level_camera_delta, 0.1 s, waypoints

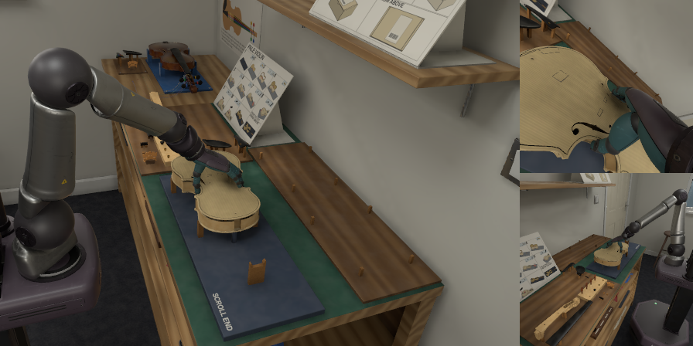R -73 683 1041, 3 100 0, 91 -3 41, 96, tips 16 2 124, 21 117 117, 4 112 122, -11 115 117, -28 105 101. Base. Camera 775, 4 52 86, 100 -8 0

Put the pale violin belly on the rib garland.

R500501500500500500486t501550490i501459508m500483502r498485505l500500500 B500500500
